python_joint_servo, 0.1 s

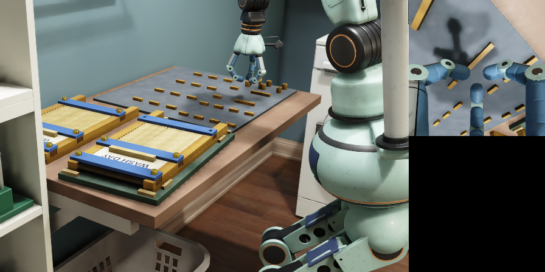R joints 46 14 127 15 32 -138, 241 -265 80, 1 0 -100, 18 98 1, 21, tips 0 -19 133, 16 9 132, -16 9 133. Torso joints 186. Base. Camera 148 1351 550, 12 -92 -38, -99 -15 4
arm.servo_j([0.795, 0.238, 2.220, 0.266, 0.566, -2.400])
arm.gripper.move(0.021)
arm.move_thumb(0.000, -0.019, 0.133)
arm.move_index(0.016, 0.009, 0.132)
arm.move_middle(-0.016, 0.009, 0.133)
torso.move(0.186)
base.move(0.000, 0.000, 0.000)

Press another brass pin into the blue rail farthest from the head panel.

arm.servo_j([0.917, 0.328, 2.091, 0.256, 0.622, -2.506])
arm.gripper.move(0.020)
arm.move_index(0.015, 0.009, 0.132)
